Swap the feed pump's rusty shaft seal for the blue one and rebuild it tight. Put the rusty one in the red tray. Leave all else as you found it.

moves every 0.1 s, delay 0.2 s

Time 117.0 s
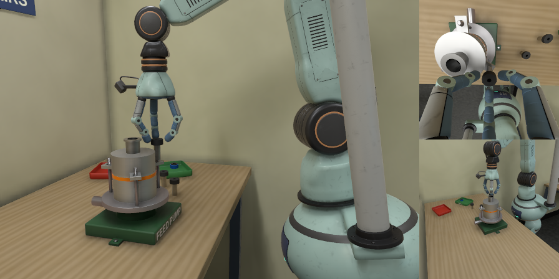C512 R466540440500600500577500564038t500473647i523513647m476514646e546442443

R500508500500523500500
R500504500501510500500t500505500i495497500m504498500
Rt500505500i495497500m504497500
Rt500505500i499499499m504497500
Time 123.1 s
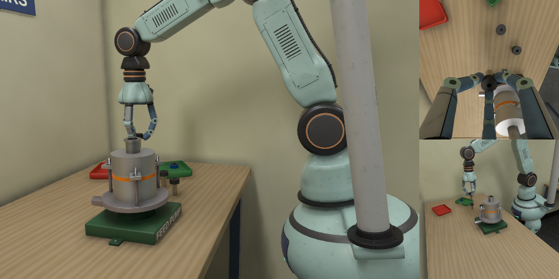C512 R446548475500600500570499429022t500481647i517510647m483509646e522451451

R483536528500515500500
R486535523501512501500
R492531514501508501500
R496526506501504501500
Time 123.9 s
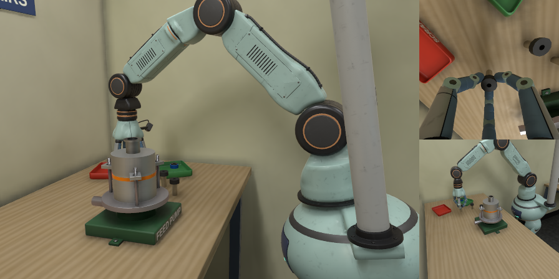C512 R435577493500600500543500410022t500481647i517510647m483510646e503468463

R500504500
R500502500
Rt500514494i484490492m516490491
Rt500516492i482489490m518489489
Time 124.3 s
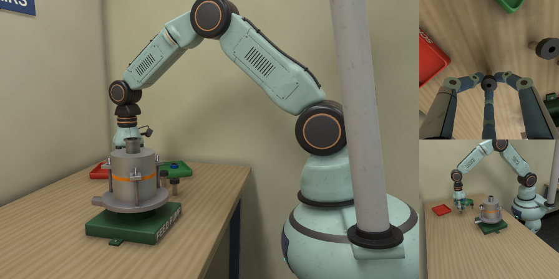C512 R435580493500600500543500410023t500481647i517510647m483509646e502469464

Rt500517492i480488489m520488488
hold
Rt500513494i485491492m515491491
Rt500504499i495497498m505497498
Rt500499500i501500500m499500500
Rt500497500i503501500m498501500
Rt500495500i504502500m496502500
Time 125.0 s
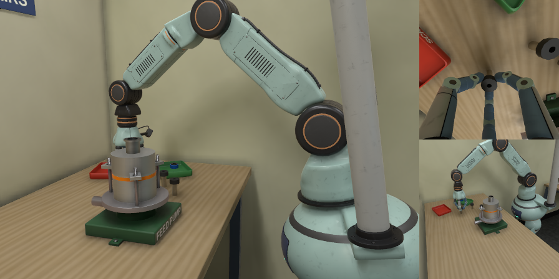C512 R435580493500600500543500410024t500481647i517510647m483510646e501469464

Rt500492500i506504500m494504500
Rt500495500i505503500
Ri503501500m498501501
hold
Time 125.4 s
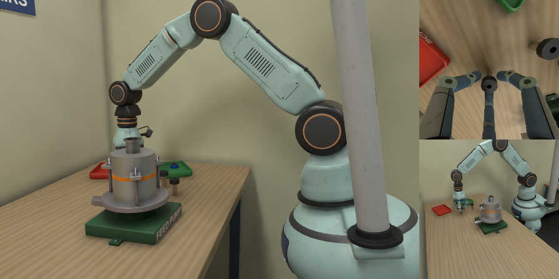C512 R435581493500600500544500410036t500474647i522513647m478513646e501470464

hold
R500496500
R501490500t500495500i504503500m496503500
R501478500t500483500i514509500m485509500
R500466499t500472500i524514500m475514500
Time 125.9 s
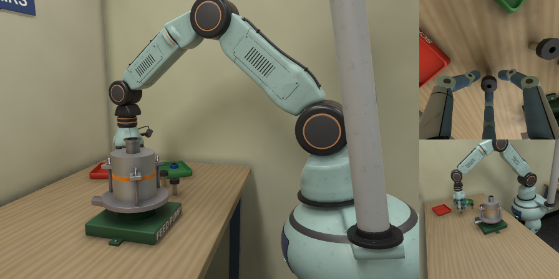C512 R435580493500600500544500410038t500473647i524513647m477513647e502469463

R501459496500501500500t500470499i527515499m473515499
R503457491t500480499i519511499
R505457483500501500500
R507456476500502500500
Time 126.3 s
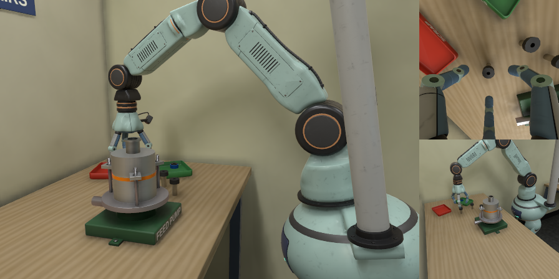C512 R435567492500600500543500410090t500446647i545526647m455526648e507464461

R508456472500502499500
R508457471500502499500
R508462470500503500500
R509468470499503500500
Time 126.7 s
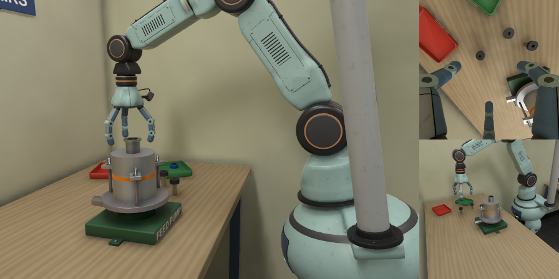C512 R438547483499600500541501409110t500437646i555532647m445531646e516455455

R509479471499502499500
R509489471499502499500
R508496470500502500500
R509499470500502500500
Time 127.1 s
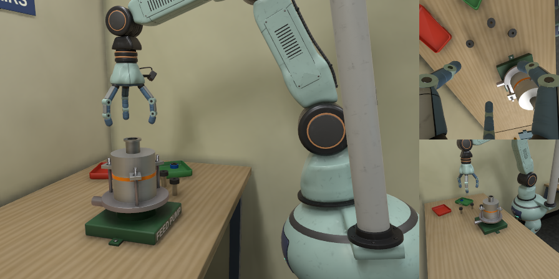C512 R442533469499600500537501407111t500437646i555532646m445531646e525450449

R509500470499502500500
R508500470499503500500
R508500470500503499500
R509500471500502499500
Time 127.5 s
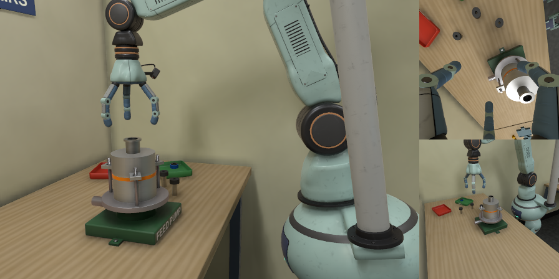C512 R446532456499600500534501406111t500437646i555532646m445531646e530447445

R509500471499502500500
R509500470499502500500
R508500471500502500500
R507501472500503500500
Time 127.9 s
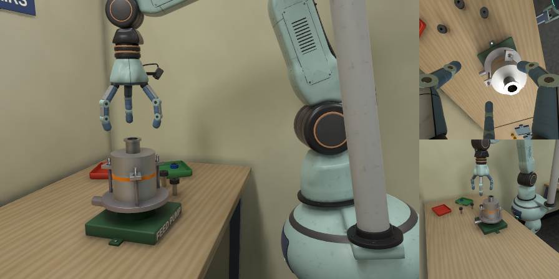C512 R450532443500600500530500405111t500437646i555532646m445531646e534445443

R506501477
R505502484499501500500
R503508490
R501516496
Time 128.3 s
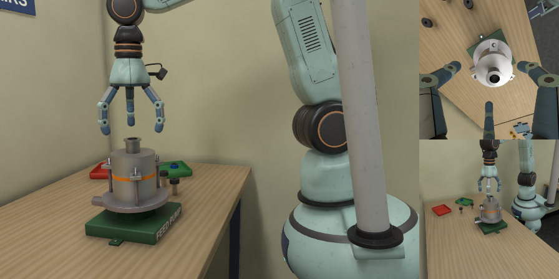C512 R453532431500600501527501404111t500437646i555532646m445531646e537444442

R500526499
R500531500
R500530501
R500523501
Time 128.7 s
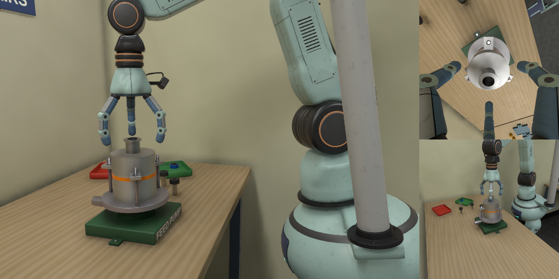C512 R454539428500600500527500404111t500437646i555532646m445531646e535445441

R500514500
R500507500
R500503500
hold
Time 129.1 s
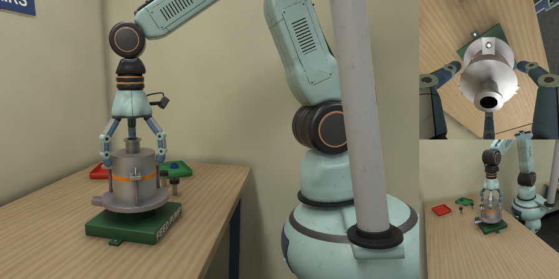C512 R454550428500600500527500404111t500437646i555532646m445531646e531446441

hold
Rt500508500i495497500m505497500
hold
Rt500506500i495497500m505497500
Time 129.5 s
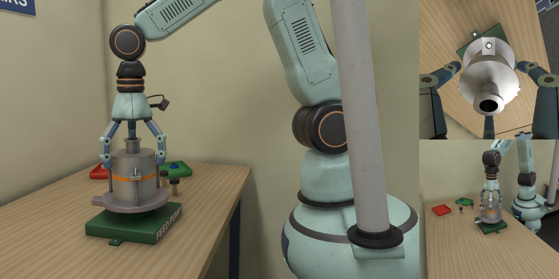C512 R454550428500600500527500404110t500437646i555532646m445531646e530446441

Rt500501500i495497500m505497500
Ri495497500m505497500
Rt500501500i495497500m501500500
Rt500503500i499500500
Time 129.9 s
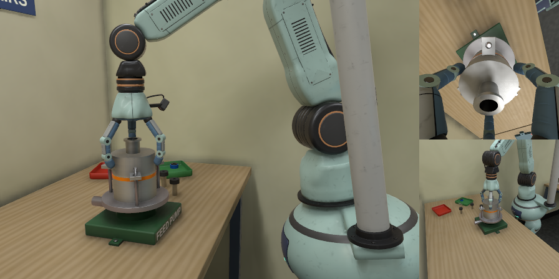C512 R454550428500600500527500404096t500444646i548528646m451528646e530446441

Rt500504500
Rt500502500i495497500m506497500
Rt500510500i483490499m517490499
Rt500519498i473484495m527484496
Rt500522497i470483493m530483494
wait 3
R500498500
R500495500
R500488500
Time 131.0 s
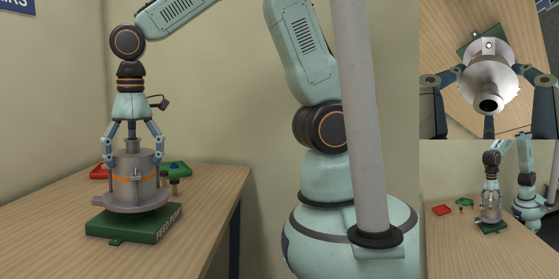C512 R454550428500600500527500404091t500446646i546526646m452527646e530446441

R500480500
R500475500
R500475499
R500480497
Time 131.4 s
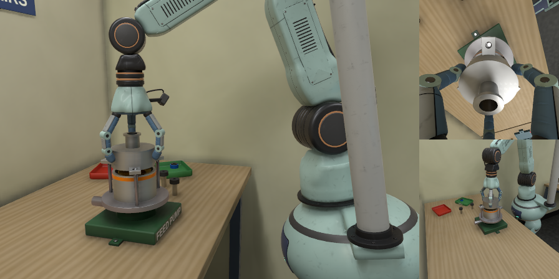C512 R454546428500600500527500404091t500446646i546526646m452527646e532446441

R499485493
R497491484
R495496475
R494498467
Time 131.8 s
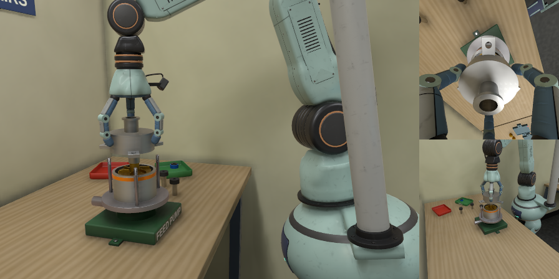C512 R454537427500600500526500404091t500446646i546526646m452527646e535445441

R493498462
R493499459
R492500459500500500500
R492502459
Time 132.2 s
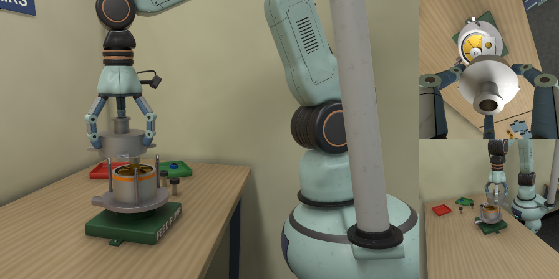C512 R452537413500600500526500404091t500446646i546526646m452527646e531446438

R493507460i470485493m530485494
R493516460
R492524460
R492531461
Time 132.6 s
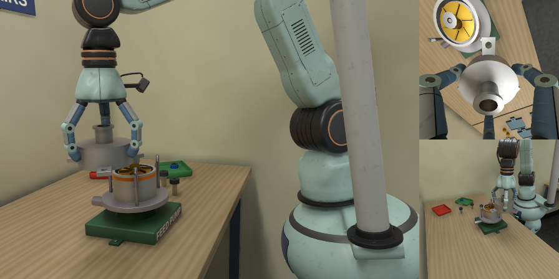C512 R448539395500600501526501404091t500446646i546526646m452527646e523450431

R493535464
R495537471
R496537478
R498537488
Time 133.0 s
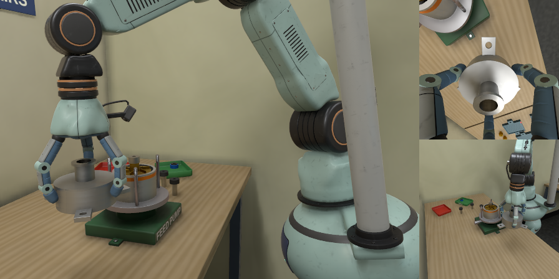C512 R445552378500600501526501404091t500446646i546526646m452527646e514457421

R500537495
R500533500
R500531501
R500525501
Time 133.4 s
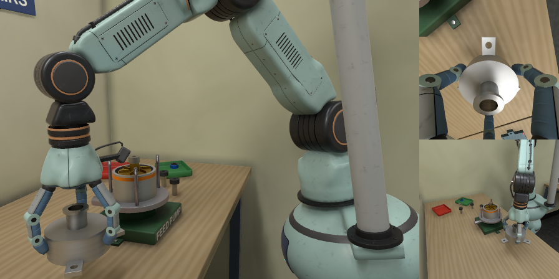C512 R444569371500600500527500404091t500446646i546526646m452527646e507464415

R500520501
R500514500
R501510500
R501504500
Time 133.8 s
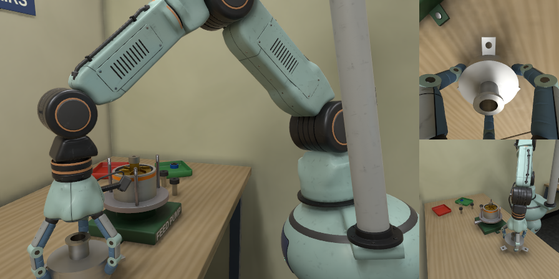C512 R444581371500600500527500404091t500446646i546526646m452527646e502468413

R500502500t500516499i477488497m523489497
Rt500505500i492496500m508496500
Rt500499500i501501500m499500500
Rt500497500i502502500m497501500
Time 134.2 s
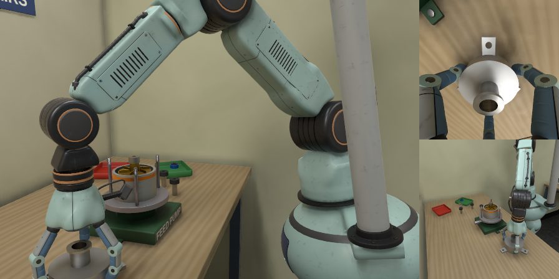C512 R444584371500600500526500404092t500446646i546527647m452527646e501470412

Rt500495500i504502500m496502500
Rt500493500i506504500m495504500
Rt500495500i505503500m497503500
Rt500498500m499501500
Ri501500500
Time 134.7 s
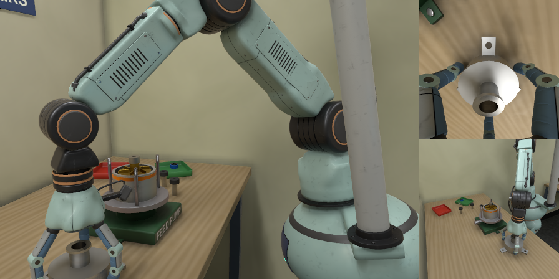C512 R444585371500600500526500404102t500440647i550529647m448530646e501470412

hold
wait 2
R500496500
R500489500
R501477500500503500500
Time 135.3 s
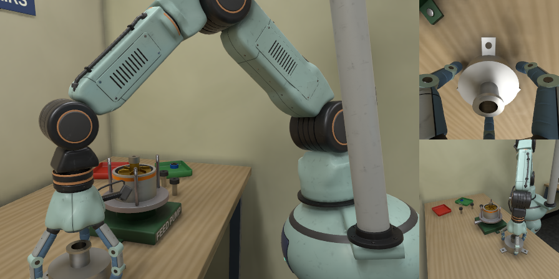C512 R444585371500600500526500404107t500439647i553531647m447531646e501470412

R501466500500507500500
R500460500500516500500
R500456501500527500500t500506500i495497500m506497500
R500456503500536500500t500512500i490494500m511494500
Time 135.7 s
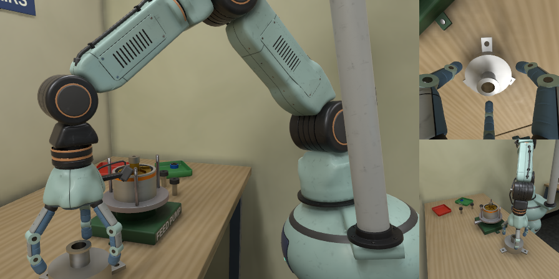C512 R444573371500600500519500402107t500439647i553530647m447531646e505466414

R501456505500543500500t500511500i490494500m511494500
R502458510500546500500t500507500i490494500m511494500
R503462515500548499500t500504500i490494500m510494500
R503472520500549499500t500504500i489494500m510494500
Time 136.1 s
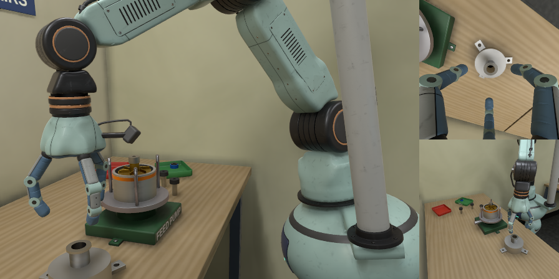C512 R445554373499600500462499408085t500450647i544525647m457525646e511459418

R504482522501549500500t500511500i489494500m510494500
R504491523501549500500t500512500i489494500m510494500
R504497523500549500500t500512500i489494500m510494500
R504500523500551500500t500512500i495497500m504498500
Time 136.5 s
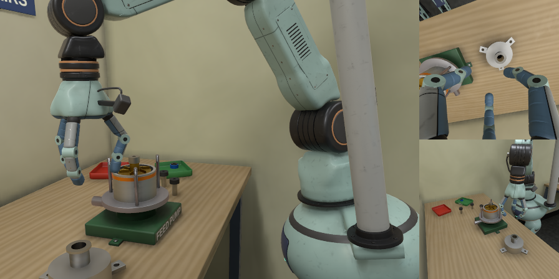C512 R446542382499600500409499458060t500458647i532518647m469518646e517454424

R505501523500550500500t500511500i495497500m504498500
R504500523500549500500t500505500m503498500
R504500523500550500500t500502499i497498499m503498499
R504500522500550500500t500506498i490494497m509494497
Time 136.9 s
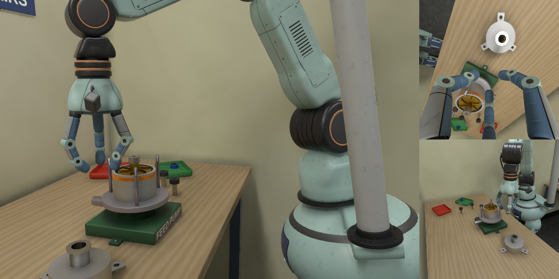C512 R448542392499600500405499532039t500473647i523513647m476514647e521451429

R505500523500550500500t500503499i496498499m503498499
R504500523501549500500t500507498i492495497m508496497
R504500523501550499500t500498502i505503502m496502502
R504500522500550500500t500497502i506503502
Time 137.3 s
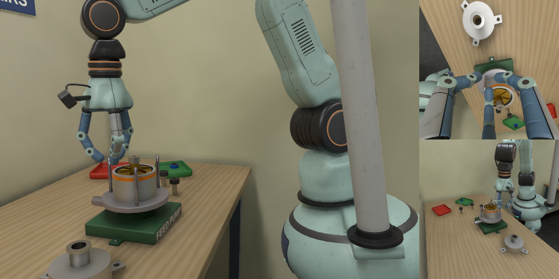C512 R450542402499600500453500589026t500477645i517510645m482510645e525449434

R505500522500550500500
R505500523501550500500
R504500523501549500500i501501500
R504500522500548500500
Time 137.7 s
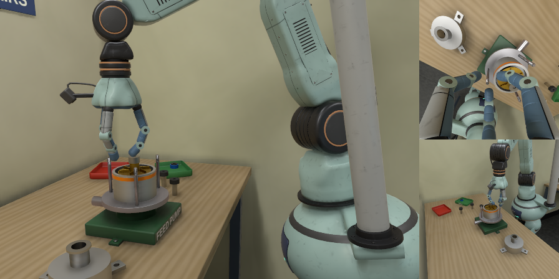C512 R452542412500600500528500596033t500475647i521512647m478512647e528447437

R504500523500548500500
R504500522501540500500
R504501519501531500500
R503503514500518500500
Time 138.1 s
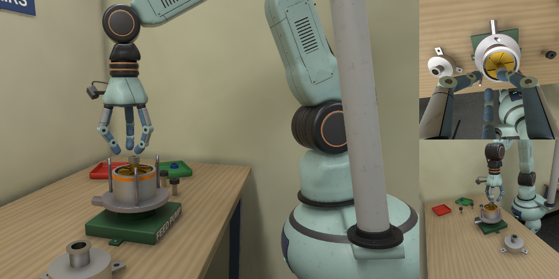C512 R453542423500600499584501554034t500475647i522513647m478512647e532446440

R501506509500508500500
R500512505
R500517502
R500515500
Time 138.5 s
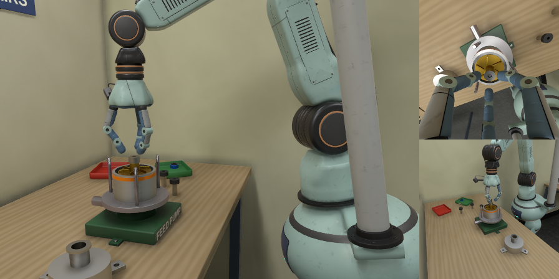C512 R454544428500600500595501532034t500475647i522513647m478512647e533445441

R500509499t500506500i496497500m505498500
R500504500
R500501500t500506500i495497500m505498500
Rt500506500i495498500m505497500
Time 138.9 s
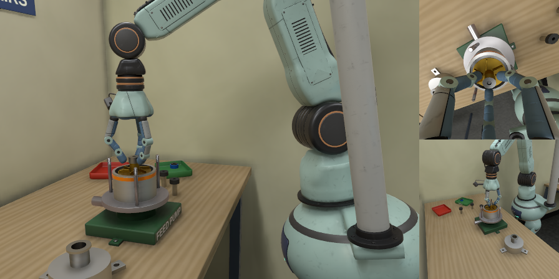C512 R454550428500600500595500532029t500478647i520511647m480511647e531446441

Rt500501500i495498500m505497500
Ri499500500m502498500
Rt500508496i492495496m508495496
R500500500500501500500t500515493i484491491m515491491
hold
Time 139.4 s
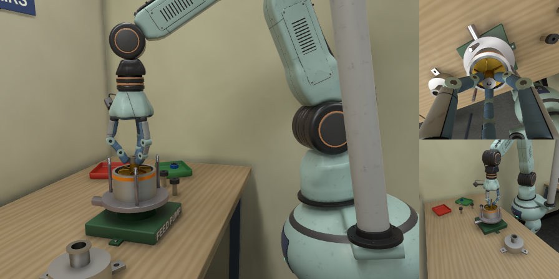C512 R454550428500600500595500533022t500481648i517510647m484509648e531446441

Ri485492492
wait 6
R501498500500485500500t500515492i482490489m517489489
R501498500500469500500t500516493i481490489m518489489
R500499500500455500500t500517492i480489488m520489488
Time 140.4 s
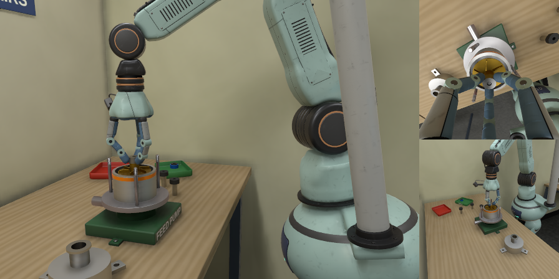C512 R454550428500600500595500532019t500483647i516509647m485509647e531446441

R500499500500446500500t500519490i478488486m522487485
R501498500500442500500t500521489i476486484m525486483
R501498500500441500500t500522488i475486483m526485482
R501499500500441500500i474486483
